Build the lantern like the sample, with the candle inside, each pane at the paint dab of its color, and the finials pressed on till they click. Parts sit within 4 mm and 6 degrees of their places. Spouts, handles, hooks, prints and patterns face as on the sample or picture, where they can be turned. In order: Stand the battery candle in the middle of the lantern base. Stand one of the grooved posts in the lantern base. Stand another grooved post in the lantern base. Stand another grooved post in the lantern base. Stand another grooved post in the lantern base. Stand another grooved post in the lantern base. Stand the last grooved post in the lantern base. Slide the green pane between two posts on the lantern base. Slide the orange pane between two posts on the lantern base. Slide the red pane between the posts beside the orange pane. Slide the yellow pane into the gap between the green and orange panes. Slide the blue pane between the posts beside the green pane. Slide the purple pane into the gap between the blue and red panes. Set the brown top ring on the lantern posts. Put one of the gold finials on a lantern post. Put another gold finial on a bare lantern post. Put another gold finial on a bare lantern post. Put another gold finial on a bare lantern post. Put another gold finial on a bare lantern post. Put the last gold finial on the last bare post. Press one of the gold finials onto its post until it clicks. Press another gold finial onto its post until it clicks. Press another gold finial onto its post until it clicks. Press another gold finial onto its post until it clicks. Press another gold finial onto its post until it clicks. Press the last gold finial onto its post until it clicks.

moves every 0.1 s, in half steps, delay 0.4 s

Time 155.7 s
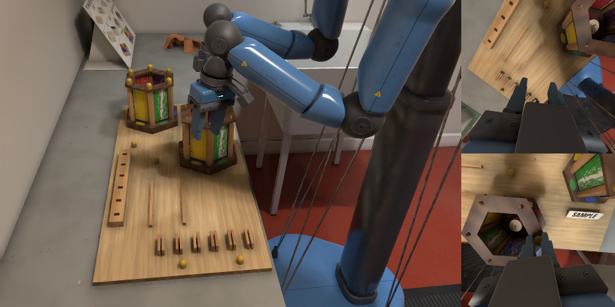C535 R485643516487599495461500592025e571606537 L489632450485599504578509562042e572604433

R498468499
R491466499
R473476494499500502500
R449498491498500503500
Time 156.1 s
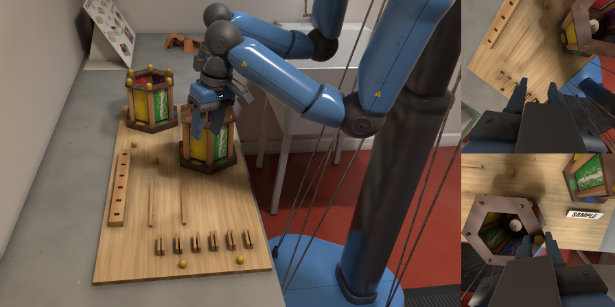C535 R486641516487599495461500592029e570606537 L489632450485599504578509562042e572604433

R421516486498500506500
R398524481497500508500
R386528481496500509500
R382528480496500509500
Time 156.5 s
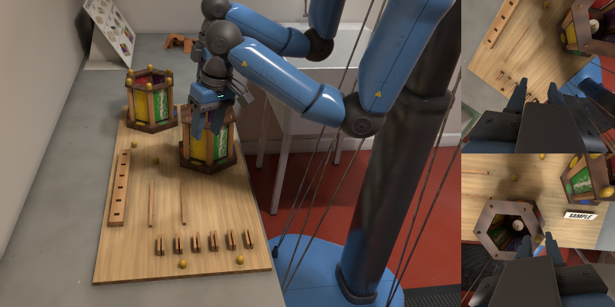C535 R481635515486599494461500592029e563605535 L489632450485599504578510562042e572604433

R384530480496500509500
R391536481496500509500
R408552483496500509500
R432570487
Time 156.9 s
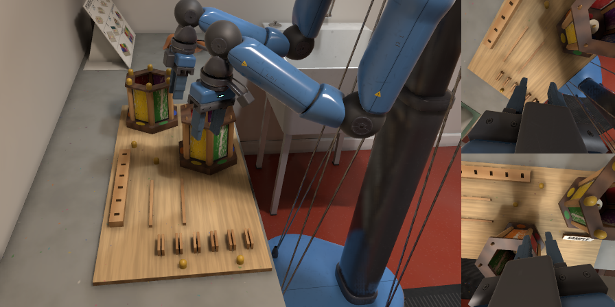C535 R458641511481598492461500592029e545601531 L489632450485599503578509562042e572604433

R461584494499500504500
R484594499
R500584500
R507558500499500502500
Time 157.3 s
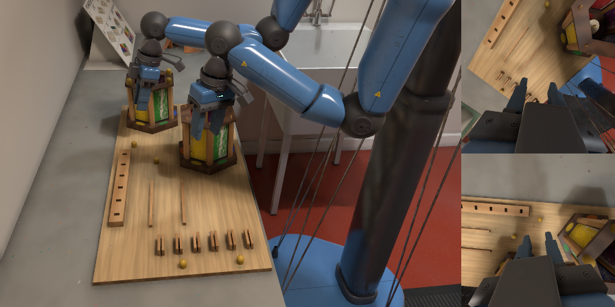C535 R435651507476597490461500592029e529594529 L489632450485599503578509562042e572604433

R507532500
hold
hold
hold
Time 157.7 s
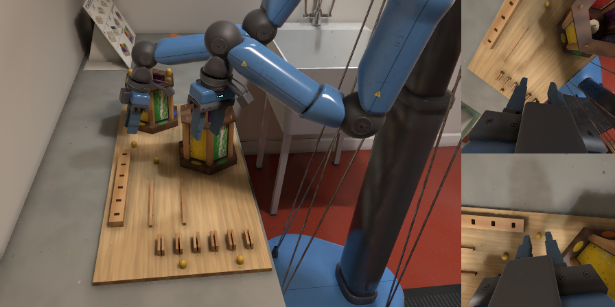C535 R431670506475596490461500592029e524591528 L489632450485599503578509562042e572604433

hold
R504512501
R504526501
R504530501
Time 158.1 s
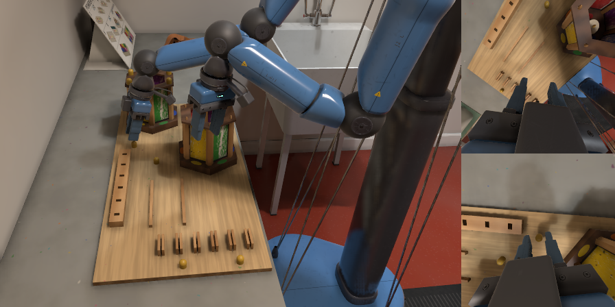C535 R431672506475596489461500592029e524591528 L489632450485599504578509562042e572604433

R504526501500500500471
R507516500
R507504500
hold
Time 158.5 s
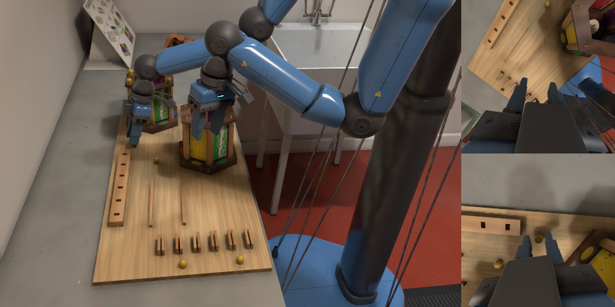C535 R431677506475596489461500592029e521589527 L489632450485599504578509562042e572604433

hold
hold
hold
R506482502
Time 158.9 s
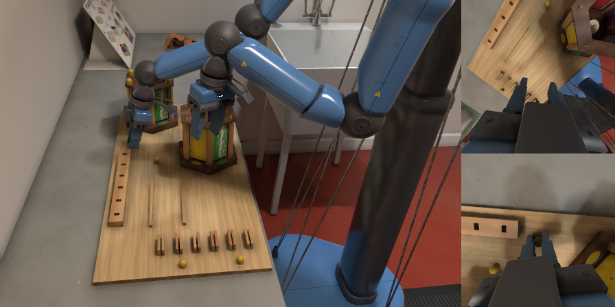C535 R431680506475596489461500592016e519588527 L489632450485599504578509562042e572604433

R506462502
R509436501
R516416501
R536410500
R557412497
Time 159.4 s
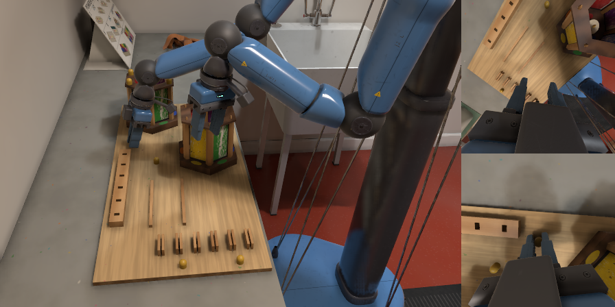C535 R431677506475596489461500592016e522590527 L489632450485599504578509562042e572604433

R579420496
R598430497
R609436497
R609440497
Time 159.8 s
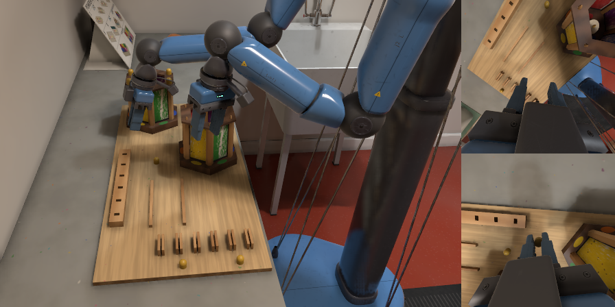C535 R436659506475596489461500592016e534597529 L489632450485599504578509562042e572604433

R595450497
R573464498
R547482497
R523502498
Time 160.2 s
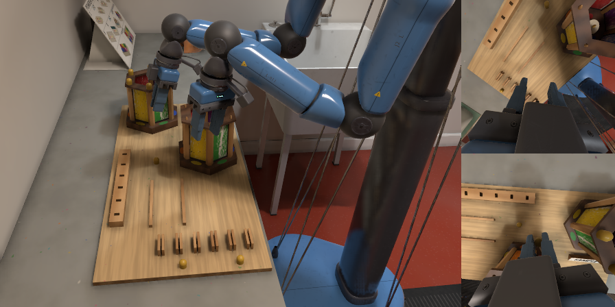C535 R457643505474596489461500592016e553603532 L489632450485599504578509562042e572604433

R507512500
R502510501
R502506501
hold
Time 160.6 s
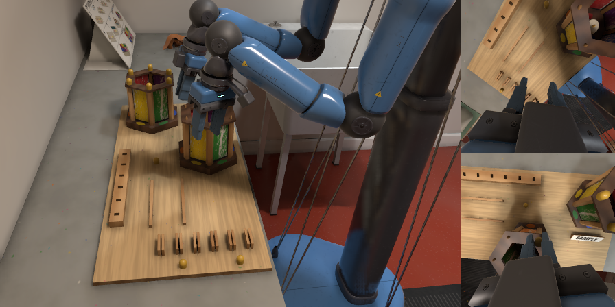C535 R471637505475596489461500592016e561605534 L489632450485599504578509562042e572604433

hold
hold
R503500499
R503502499
